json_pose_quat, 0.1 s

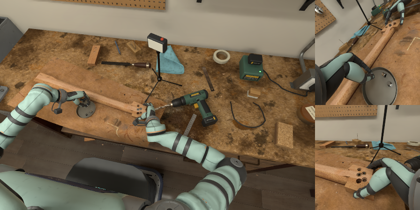R 423 -39 27, 16 69 -71, 97 -22 1, 67, tips 13 -2 105, 18 78 106, 4 78 106. L 402 240 44, -9 -17 -98, -85 53 -2, 0, tips 13 -31 104, 13 -49 106, 5 -37 60. Base. Camera 119 -211 750, 44 12 -89, 20 -98 -4
{"right": {"position": [0.423, -0.039, 0.027], "rotation": [0.235, -0.722, -0.577, -0.301], "gripper": 0.067, "thumb": [0.013, -0.002, 0.105], "index": [0.018, 0.078, 0.106], "middle": [0.004, 0.078, 0.106]}, "left": {"position": [0.402, 0.240, 0.044], "rotation": [0.080, 0.481, -0.871, 0.055], "gripper": 0.000, "thumb": [0.013, -0.031, 0.104], "index": [0.013, -0.049, 0.106], "middle": [0.005, -0.037, 0.060]}, "base": [0.000, 0.000, 0.000]}

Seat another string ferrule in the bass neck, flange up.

{"right": {"position": [0.423, -0.039, 0.026], "rotation": [0.236, -0.723, -0.576, -0.300], "gripper": 0.052, "thumb": [0.014, 0.023, 0.105], "index": [0.016, 0.059, 0.106], "middle": [0.004, 0.069, 0.105]}, "left": {"position": [0.404, 0.224, 0.054], "rotation": [0.041, 0.445, -0.893, 0.061], "thumb": [0.013, -0.033, 0.104], "index": [0.013, -0.048, 0.105], "middle": [0.005, -0.037, 0.061]}}
